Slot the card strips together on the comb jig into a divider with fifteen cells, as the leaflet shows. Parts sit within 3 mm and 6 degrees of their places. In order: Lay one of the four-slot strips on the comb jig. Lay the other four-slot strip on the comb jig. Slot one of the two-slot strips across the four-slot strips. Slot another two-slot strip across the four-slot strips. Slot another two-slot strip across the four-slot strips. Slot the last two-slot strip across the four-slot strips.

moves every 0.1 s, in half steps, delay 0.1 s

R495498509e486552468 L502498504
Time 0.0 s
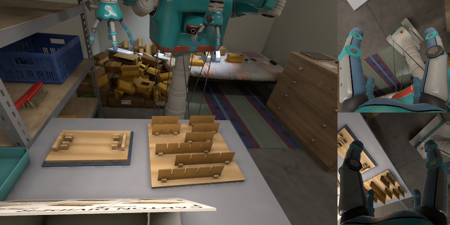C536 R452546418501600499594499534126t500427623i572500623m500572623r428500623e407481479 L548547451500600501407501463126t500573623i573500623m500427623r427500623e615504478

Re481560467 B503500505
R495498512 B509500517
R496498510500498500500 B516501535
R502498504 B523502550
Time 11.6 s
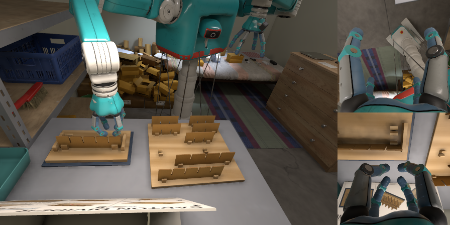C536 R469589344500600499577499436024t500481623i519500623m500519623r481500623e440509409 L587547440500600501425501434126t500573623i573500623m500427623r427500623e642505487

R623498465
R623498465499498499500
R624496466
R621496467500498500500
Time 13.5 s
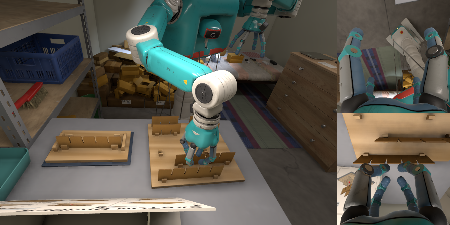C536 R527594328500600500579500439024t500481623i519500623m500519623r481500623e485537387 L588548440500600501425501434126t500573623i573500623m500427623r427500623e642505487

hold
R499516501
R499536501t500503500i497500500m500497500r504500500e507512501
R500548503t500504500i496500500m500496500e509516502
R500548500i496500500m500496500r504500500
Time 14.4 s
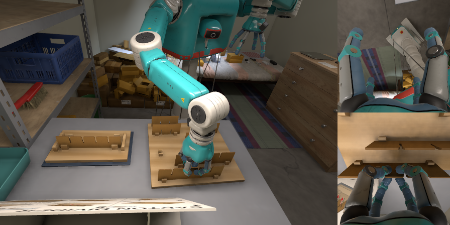C536 R527607328500600500579500439013t500487623i514500623m500513623r487500623e487543388 L588547440500600501425501434126t500573623i573500623m500427623r427500623e642505487

Rt500504500i495500500m500495500r505500500
Rt500504500i495500500m500495500r505500500
R499498501t500502499i495500497m500495497r506500497
Rt500508495i486500491m500486491r514500491
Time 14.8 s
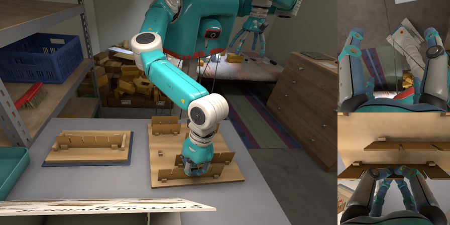C536 R527608328500600500579500439006t500490624i510500624m500510624r491500624e487543388 L588547440500600501425501434126t500573623i573500623m500427623r427500623e642505487

R499496501t500513491i479500485m500479485r521500485
R499480501t500514491i479500485m500479485r521500485
R499460501m500480486
R496436502t500512492
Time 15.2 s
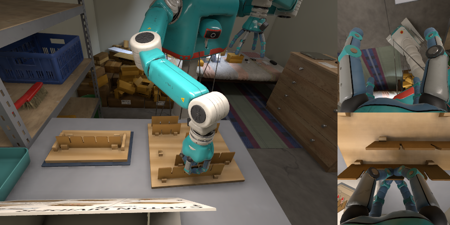C536 R527604328500600500579500439002t500492622i508500622m500508622r493500622e486541388 L588548440500600501425501434126t500573623i573500623m500427623r427500623e642505487

R486418506
R457416518
R425428530501502501500
R400454539
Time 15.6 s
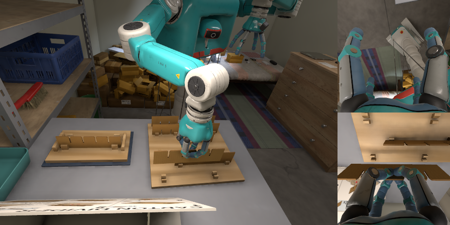C536 R521589331500600500579500439002t500492622i508500622m500508622r493500622e479536388 L588548440500600501425501434126t500573623i573500623m500427623r427500623e642505487

R391480544500502500500
R385492544e394452550
R384494546e408436549
R385492547503502500500
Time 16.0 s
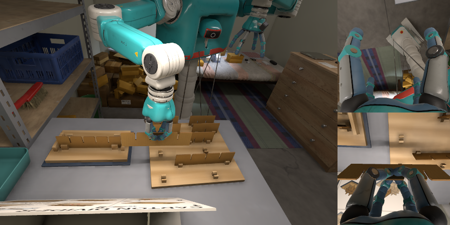C536 R493585341500600499578500437002t500492622i508500622m500508622r493500622e450523399 L587548440500600501425501434126t500573623i573500623m500427623r427500623e642506487

R385494547
R386492543501502499500
R384494546
R386494546503502500500
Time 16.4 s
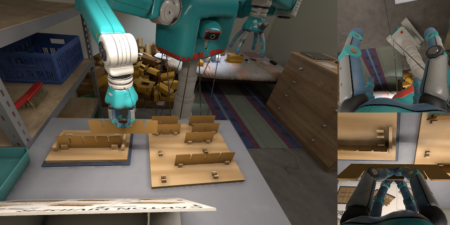C536 R471584350500600500577500437002t500492622i508500622m500507622r493500622e442506409 L587547440500600501425501434126t500573623i573500623m500427623r427500623e642506487

R388496544501504501500
R400504537
R418514531
R446522521
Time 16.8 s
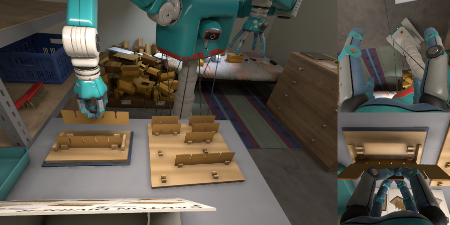C536 R447586359500600500576500435002t500492622i508500622m500507622r493500622e447486414 L588547440500600501425501434126t500573623i573500623m500427623r427500623e642506487

R474526511
R493518505
hold
R499498501
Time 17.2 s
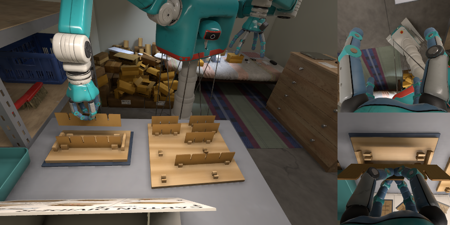C536 R444590360500600500576501435002t500492622i508500622m500507622r493500622e445488414 L588547440500600501425501434126t500573623i573500623m500427623r427500623e642506487

hold
R499500501
R500516500499500499500
R500532500
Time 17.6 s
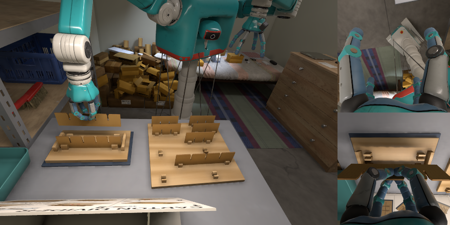C536 R444591360500600500576500435002t500492622i508500622m500507622r493500622e445489414 L588547440500600501425501434126t500573623i573500623m500427623r427500623e642506487

R499542501497498500500
R500542503
R501532501499500499500
R500522500
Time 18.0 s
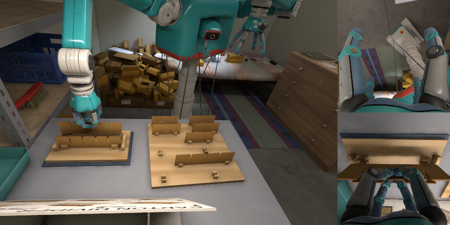C536 R444600360500600499577499436002t500492622i508500622m500508622r493500622e442496412 L588547440500600501425501434126t500573623i573500623m500427623r427500623e642506487

R499518501
R499518501
R499518501
R500516500
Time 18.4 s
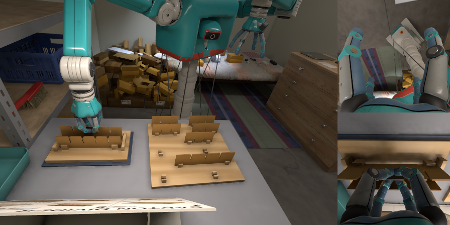C536 R443604360500600499577499436002t500492622i508500622m500507622r493500622e441499412 L588547440500600501425501434126t500573623i573500623m500427623r427500623e642506487

R500510500
hold
hold
R500502500
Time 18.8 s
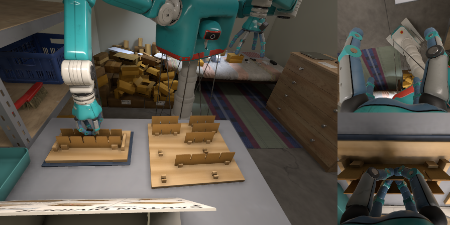C536 R444606360500600499577499436002t500492621i508500622m500508622r493500622e440501412 L588547440500600501425501434126t500573623i573500623m500427623r427500623e642506487

R501504501
hold
hold
Rt500506496i490500494m500490494r511500493
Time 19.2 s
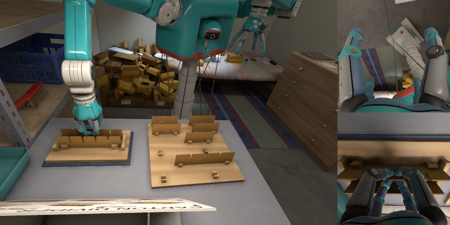C536 R444606360500600499577499436002t500492621i508500622m500507622r493500622e440501412 L588547440500600501425501434126t500573623i573500623m500427623r427500623e642506487

Rt500500501i499500500m500499500r501500500
R500502500t500499500i501500500m500501500r499500500
Rt500498500i503500500m500503500r498500500
Rt500497499i503500499m500504499r497500499
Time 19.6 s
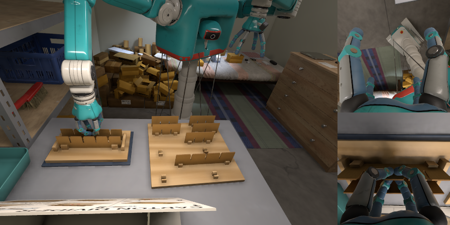C536 R444606360500600499577499436005t500490622i510500623m500509623r491500623e440501412 L588547440500600501425501434126t500573623i573500623m500427623r427500623e642506487

Rt500492500i508500500m500508500r491500500
Rt500490501i509500501m500510501r489500501
R499496501t500493501m500507501r491500501
R499484501t500498501i504500501r496500501
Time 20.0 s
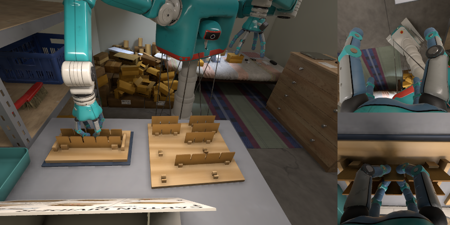C536 R444607360500600499577499436023t500481623i518500623m500518623r482500623e440502412 L588547440500600501425501434126t500573623i573500623m500427623r427500623e642506487

R499472501
R500458503r501500500
R500448503
R499452501
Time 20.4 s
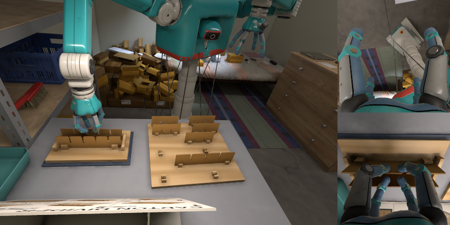C536 R444599360500600499577499436024t500481623i519500623m500519623r481500623e443494413 L588547440500600501425501434126t500573623i573500623m500427623r427500623e642506487

R500466500
R499482499
hold
hold
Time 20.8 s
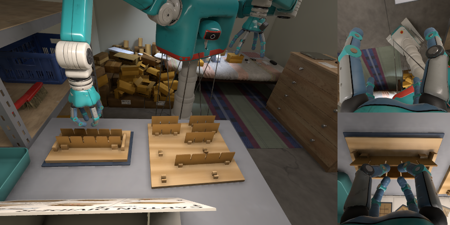C536 R444594360500600499577499436024t500482623i519500623m500519623r481500623e444491413 L588547440500600501425501434126t500573623i573500623m500427623r427500623e642506487

hold
Rt500497501i504500502m500503501r496500501
Rt500484505i517500504m500515505r480500505
Rt500467505i551500501m500535505r454500503
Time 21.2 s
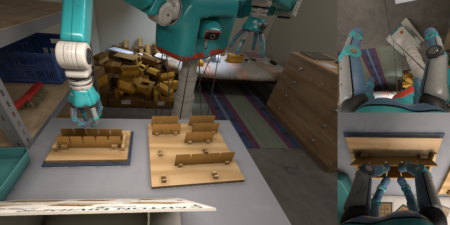C536 R444594360500600499577499436031t500477625i523500625m500522624r477500625e444491413 L588547440500600501425501434126t500573623i573500623m500427623r427500623e642506487

Rt500457501i568500488m500546501r439500493
Rt500462496i559500482m500541496r447500486
Rt500475494r466500485
Rt500488496i515500489r483500489
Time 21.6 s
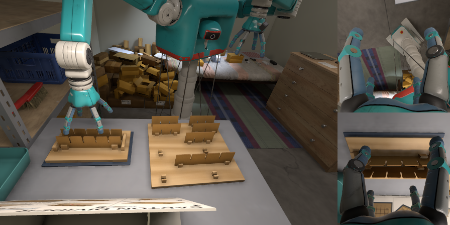C536 R444594360500600499577499436123t500432625i589500614m500568625r416500618e444491413 L588547440500600501425501434126t500573623i573500623m500427623r427500623e642506487

Ri507500494r490500493
Rr492500493
R506496503t500507500m500495499
R525492509500508500500t500513500m500488499
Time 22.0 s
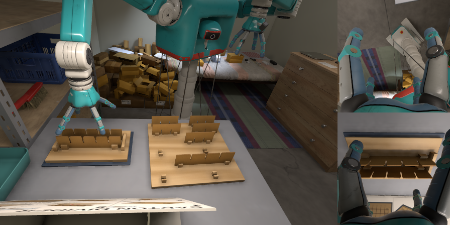C536 R444594360500600499577499436126t500429623i596500609m500571624r406500610e444491413 L588547440500600501425501434126t500573623i573500623m500427623r427500623e642506487

R545486513500516500500t500513500
R565484518500522500500t500509500m500490500
R576484520500526500500t500506500m500488500
R580486521500526500500t500505500m500488500e507482495
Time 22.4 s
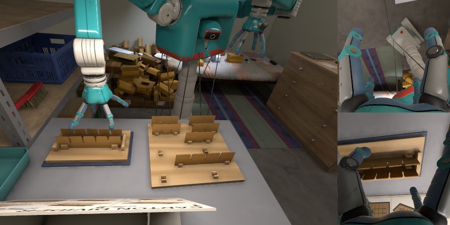C536 R457592363500600499566499425101t500443623i596500608m500557623r407500612e447486414 L588547440500600501425501434126t500573623i573500623m500427623r427500623e642506487

R582488522500528500500t500505500m500489500e505488494
R582492522500528500500t500506500m500488500e507498493
R583496524501528499500t500507500m500488500
R585496522501528499500t500508500m500488500
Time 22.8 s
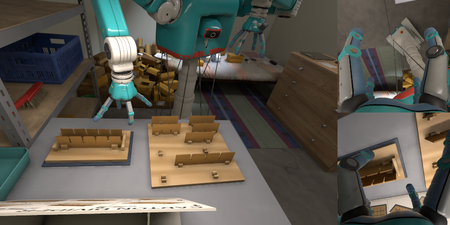C536 R473590368500600499551499414083t500448623i596500608m500545623r407500612e448485413 L588548440500600501425501434126t500573623i573500623m500427623r427500623e642505487

R583500524501528499500t500508500m500488500
R576502520500526500500t500508500m500488500e445612496
R570504517500526500500t500509500m500488500e445642496
R575506516499528499500t500512500m500488500
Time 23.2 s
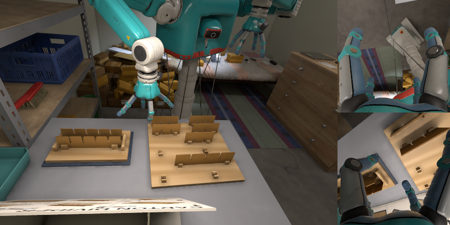C536 R491591372500600500533500406060t500458623i596500608m500531623r407500612e442498411 L588547440500600501425501434126t500573623i573500623m500427623r427500623e642505487

R579510520500526500500t500512500m500487500
R568508518500522500500t500513500m500494500
R547506513500516500500t500513500m500494500
R523502507500508500500t500512500
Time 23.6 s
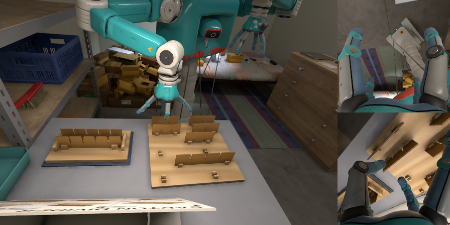C536 R507593376500600500514500401031t500475624i596500608m500520624r407500612e443524406 L588548440500600501425501434126t500573623i573500623m500427623r427500623e642505487

Rt500503498i499500501m500492497r497500497
Rt500503500i501500500m500498500
Rt500503499i500500501m500495498
R499500501t500508497i497500503m500491496r498500498
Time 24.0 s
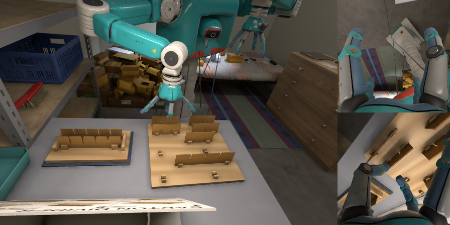C536 R508593376500600500513500401020t500481623i597500608m500515623r408500612e443525405 L588547440500600501425501434126t500573623i573500623m500427623r427500623e642505487

R500514500t500501500i499500500m500501500r496500496
R500532497500502500500t500501501m500500502
R500544497t500501502m500500503
R499548499t500503501
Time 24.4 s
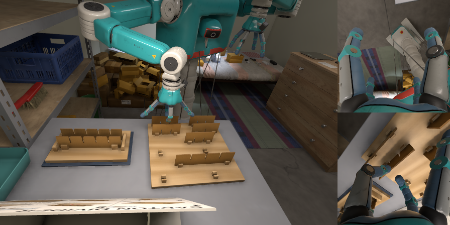C536 R508598376500600500512500401016t500484623i593500611m500513623r408500612e444528405 L588547440500600501425501434126t500573623i573500623m500427623r427500623e642505487

R500540500t500505500m500495500
R499530501t500505500m500494500
R499514501t500505500m500494500
Rt500505500m500494500
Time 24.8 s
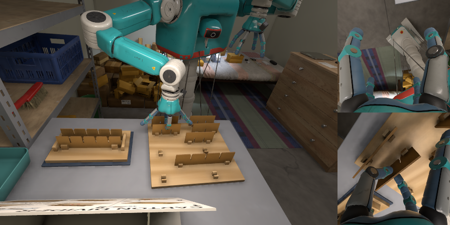C536 R508607376500600500512500401006t500489623i593500612m500508624r408500612e445534406 L588547440500600501425501434126t500573623i573500623m500427623r427500623e642505487

Rt500505500m500495499
Rm500498499
Rt500504497i503500497m500492495r497500497
Rt500507495i501500499m500485491r499500499
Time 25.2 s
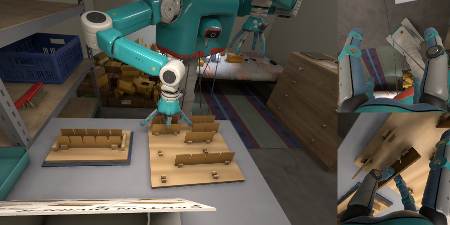C536 R508607376500600500512500401000t500493624i593500612m500506624r408500612e445535406 L588547440500600501425501434126t500573623i573500623m500427623r427500623e642505487

R500496500t500510492i498500502m500481487r502500502
R500482500i496500503m500483488r504500503
R499462501t500511493i496500503m500483489r504500503
R496440499t500511494i496500503m500484490r504500503
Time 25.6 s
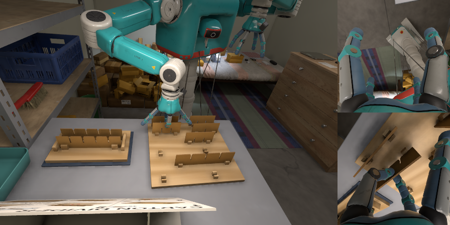C536 R508605376500600500512500401000t500493622i589500615m500504623r411500615e445534406 L588548440500600501425501434126t500573623i573500623m500427623r427500623e642505487

R490424496501498499500i496500503r504500503
R477426493501482499500
R465436488500464500500
R454454483500450500500
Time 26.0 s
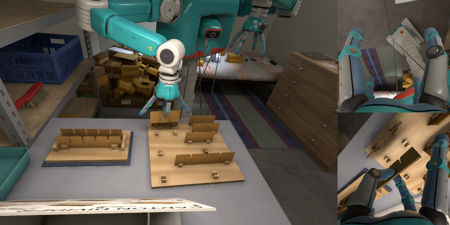C536 R504588374500600500526500403000t500493623i585500618m500504623r415500618e441518407 L588547440500600501425501434126t500573623i573500623m500427623r427500623e642505487

R444470479500440500500
R436484478500436500500
R436490478501436499500
R436494475501436499500e546392506
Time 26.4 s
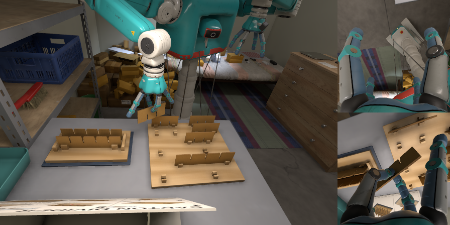C536 R490585369501600501567500425000t500493623i584500618m500504623r416500618e444494411 L587547440500600501425501434126t500573623i573500623m500427623r427500623e642505487

R438494474500436500500
R433494472500436500500
R431494475500436500500
R435494477499436499500
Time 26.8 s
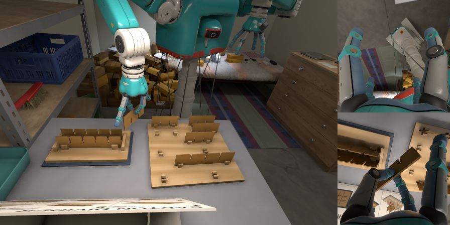C536 R476584363501600500594500465000t500493623i584500618m500504623r416500618e447486412 L587547440500600501425501434126t500573623i573500623m500427623r427500623e642505487

R436498478500438500500
R435506477499446501500
R438514476499456501500
R455522484500474500500
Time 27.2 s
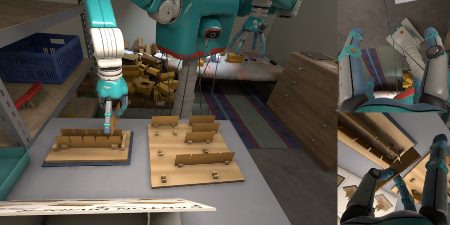C536 R462585357500600500600500504000t500493623i584500618m500504623r416500618e445488413 L588547440500600501425501434126t500573623i573500623m500427623r427500623e642505487

R477528493
R490518499
hold
R499498501
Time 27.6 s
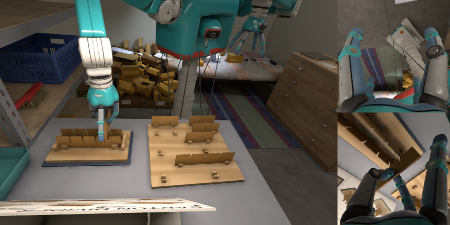C536 R459589356500600500600499508000t500493623i584500618m500504623r416500618e443492412 L588547440500600501425501434126t500573623i573500623m500427623r427500623e642505487

hold
hold
hold
hold
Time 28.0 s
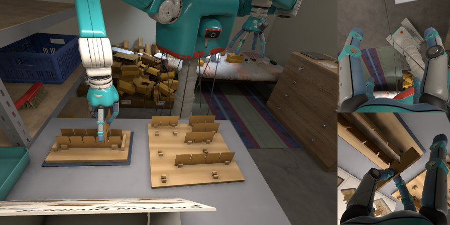C536 R459590356500600500600500508000t500493623i584500618m500504623r416500618e443492412 L588547440500600501425501434126t500573623i573500623m500427623r427500623e642505487

R501496501
hold
hold
R500514503
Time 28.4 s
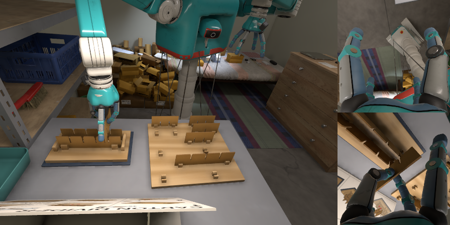C536 R459589356500600500600500508000t500493623i584500618m500504623r416500618e443492412 L588547440500600501425501434126t500573623i573500623m500427623r427500623e642505487

R500530503
R500534503
R500530500
R500524500
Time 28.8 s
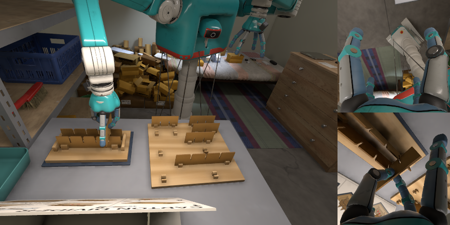C536 R460596357500600500600500508000t500493623i584500618m500504623r416500618e442497411 L587547440500600501425501434126t500573623i573500623m500427623r427500623e642505487

R499518501
R499516501
R500516503
R500516503
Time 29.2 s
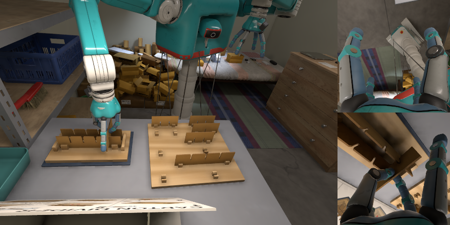C536 R460600357500600500600500508000t500493623i584500618m500504623r416500618e440502411 L588547440500600501425501434126t500573623i573500623m500427623r427500623e642505487

R500518500
R500518500499500499500
R499514501
R500508503
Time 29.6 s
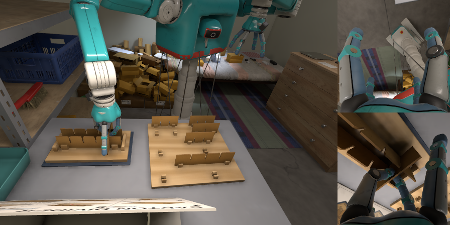C536 R460605356501600500600499508000t500493623i584500618m500504623r416500618e440506410 L588547440500600501425501434126t500573623i573500623m500427623r427500623e642505487

hold
R500498500
hold
Rt500508495m500488493
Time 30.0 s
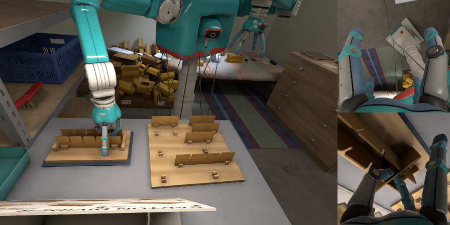C536 R460605357501600500600499508000t500493623i584500618m500504623r416500618e439507410 L588547440500600501425501434126t500573623i573500623m500427623r427500623e642505487

Rt500503499m500496498
R500496500t500499500m500501500
Rt500498500m500502500
Rt500497499m500503499
